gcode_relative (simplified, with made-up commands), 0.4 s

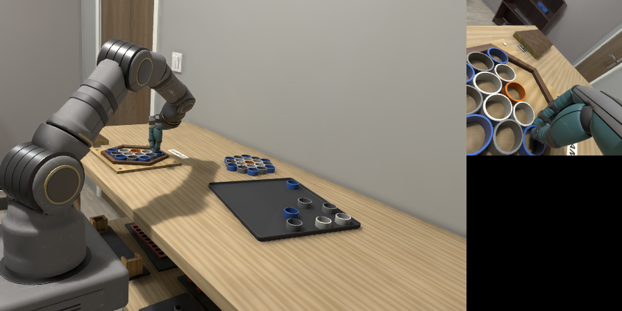R 454 378 27, -2 6 -100, 5 100 6, 0, tips 13 33 105, 18 45 105, 3 44 105. Base. Camera -71 -665 374, 60 75 -28, 79 -60 10

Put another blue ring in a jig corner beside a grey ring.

G91 G1 X0.0 Y0.0 Z0.0 A0.0 B0.0 C0.0 S10.2
M100 (thumb) -0.1 -5.6 0.1
M100 (index) 0.1 5.9 0.0
M100 (middle) 0.0 6.3 -0.1
